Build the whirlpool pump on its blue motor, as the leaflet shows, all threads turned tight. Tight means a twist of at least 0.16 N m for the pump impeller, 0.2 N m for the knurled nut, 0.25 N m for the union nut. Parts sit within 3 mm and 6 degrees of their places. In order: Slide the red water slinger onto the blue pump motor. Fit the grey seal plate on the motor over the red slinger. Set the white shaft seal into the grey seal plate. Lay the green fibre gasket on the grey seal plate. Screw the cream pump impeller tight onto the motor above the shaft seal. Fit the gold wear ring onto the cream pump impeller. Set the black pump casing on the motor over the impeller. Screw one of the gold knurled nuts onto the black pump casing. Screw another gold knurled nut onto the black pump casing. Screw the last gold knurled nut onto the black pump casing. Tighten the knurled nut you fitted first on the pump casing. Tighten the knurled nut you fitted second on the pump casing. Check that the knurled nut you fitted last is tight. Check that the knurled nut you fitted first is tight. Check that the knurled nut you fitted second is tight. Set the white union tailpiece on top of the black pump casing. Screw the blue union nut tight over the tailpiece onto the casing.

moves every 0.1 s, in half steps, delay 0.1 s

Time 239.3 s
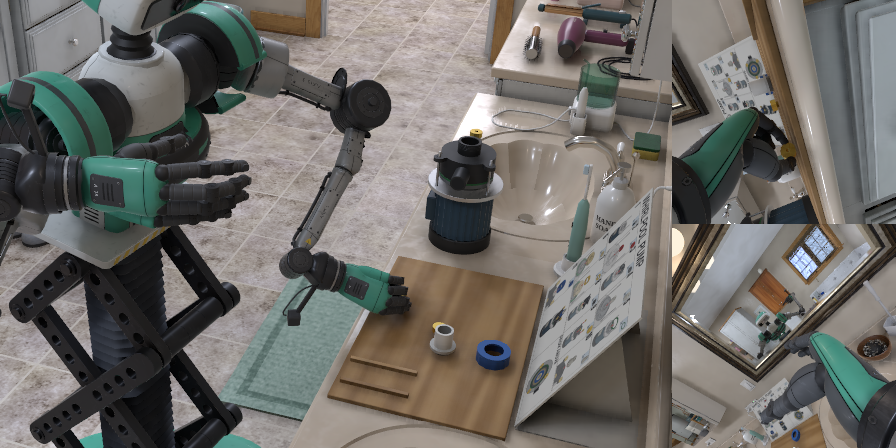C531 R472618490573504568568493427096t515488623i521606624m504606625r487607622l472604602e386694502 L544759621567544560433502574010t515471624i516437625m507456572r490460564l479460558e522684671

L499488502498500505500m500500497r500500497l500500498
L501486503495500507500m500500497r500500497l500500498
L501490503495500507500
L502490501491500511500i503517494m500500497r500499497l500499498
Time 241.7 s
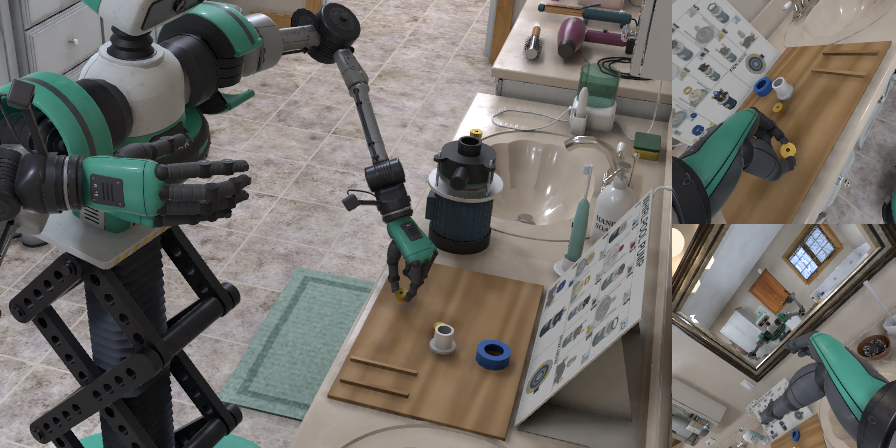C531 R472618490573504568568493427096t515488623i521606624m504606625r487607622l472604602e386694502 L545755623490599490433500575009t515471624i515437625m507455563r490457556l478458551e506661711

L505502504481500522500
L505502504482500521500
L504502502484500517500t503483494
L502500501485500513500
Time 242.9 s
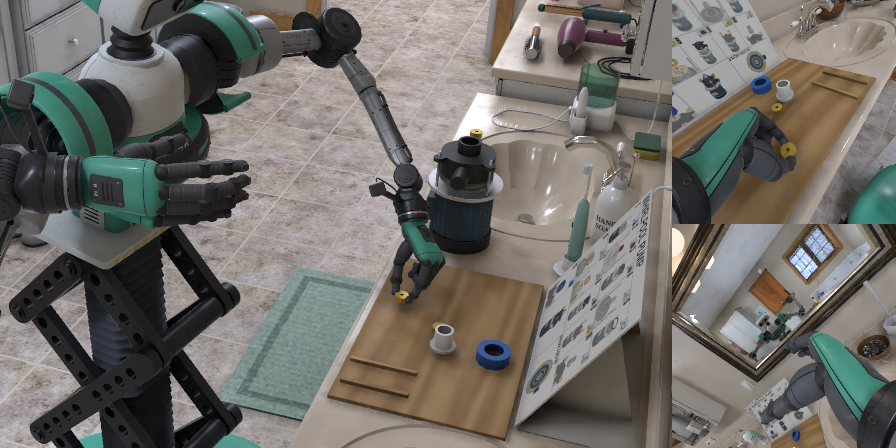C531 R472618490573504568568493427096t515488623i521606624m504606625r487607622l472604602e386694502 L546757623468590470433500574009t516470624i515437625m507455563r490457556l478458551e507664710

L499506502
hold
hold
hold
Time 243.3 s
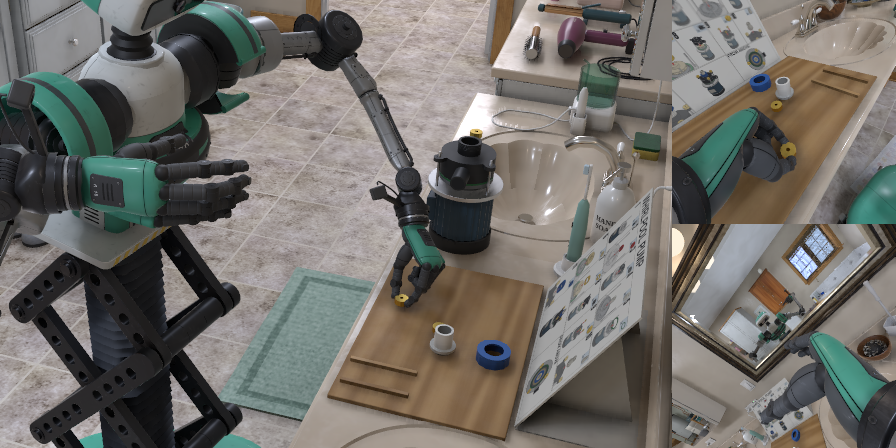C531 R472618490573504568568493427096t515488623i521606624m504606625r487607622l472604602e386694502 L546758624467589470433500574009t516470624i515437625m507455563r490457556l478458551e507665709

L500502500t501487497i502513496
Lt500496499i500504499
Lt500501500i500499500
Lt500501500
Lt500502500i500498500
Lt500502500i500498500
Lt500506500i500494500m500501502r500501501l500501501
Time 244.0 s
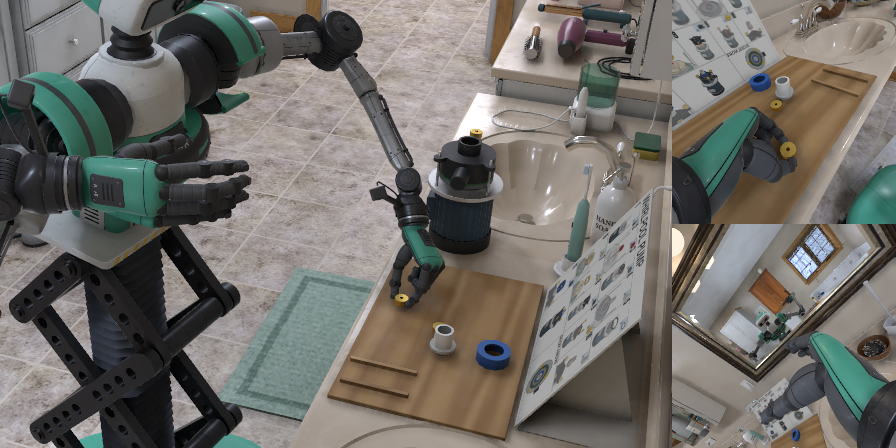C531 R472618490573504568568493427096t515488623i521606624m504606625r487607622l472604602e386694502 L546759624467589470433500574013t516473624i515435625m507455563r490457556l478458551e507665709

Li500493500m500501506r500501502l500500503
Lm500502507r500502506l500501504
Lt500502500m499501507r500501504
Lt499501500m499500506r500501506l501502505
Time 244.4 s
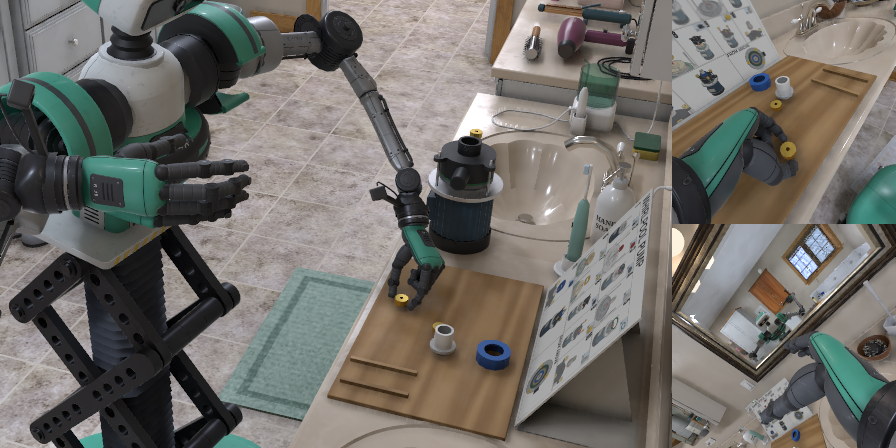C531 R472618490573504568568493427096t515488623i521606624m504606625r487607622l472604602e386694502 L546759624467589470433500574021t516478624i515428625m507457569r490459560l478459554e507665709

Lr500501505l501502503
Ll501501503
Lr500500502
Lr500500501l500500501
L500498500m500500501
L500488500
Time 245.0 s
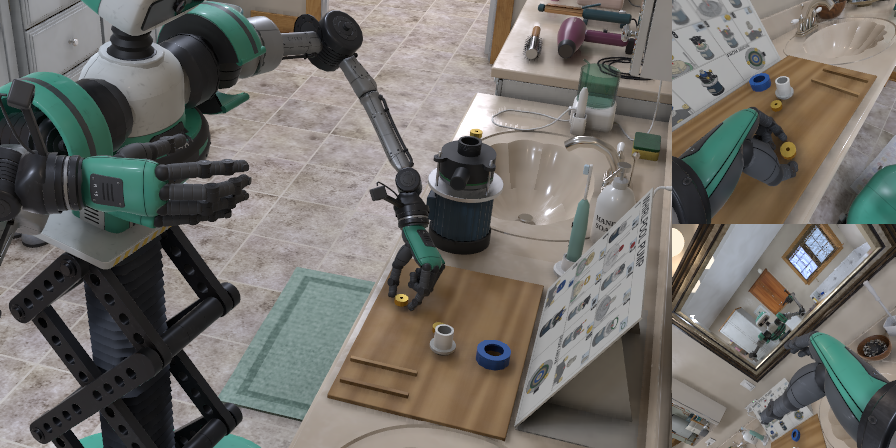C531 R472618490573504568568493427096t515488623i521606624m504606625r487607622l472604602e386694502 L546759623467589470433500574022t515479624i515427626m506457574r490460566l478461559e507665709

L500478500
L500468500
L499464502
L500464500
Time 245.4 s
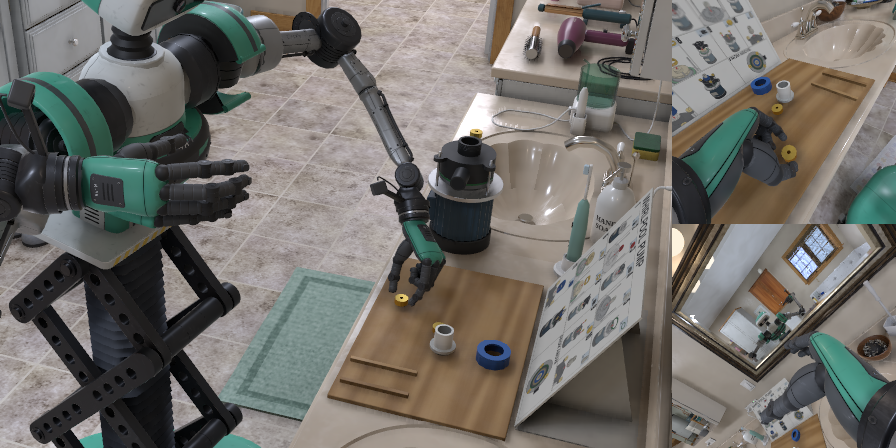C531 R472618490573504568568493427096t515488623i521606624m504606625r487607622l472604602e386694502 L546755623467589470433500574022t515479624i515427626m506457574r490460566l478461559e506663711

L500472500
L500484500
hold
hold
